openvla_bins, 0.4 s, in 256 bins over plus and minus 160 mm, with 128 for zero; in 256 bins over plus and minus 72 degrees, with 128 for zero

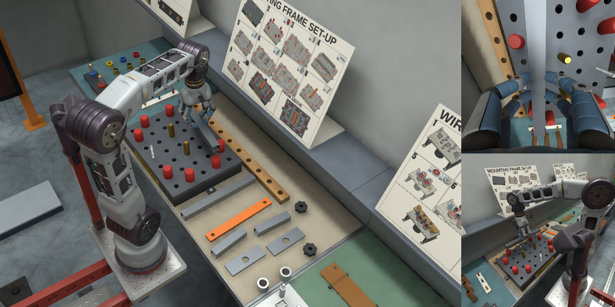R -107 -110 1484, 0 68 73, -89 34 -31, 18, tips 18 -17 146, 18 17 146, -18 17 146, -18 -17 146. Base. Camera 1161, 0 -68 -73

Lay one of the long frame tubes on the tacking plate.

122 130 151 129 121 121 6 128 128 128 128 128 128 128 128 128 128 128 128 128 128 128
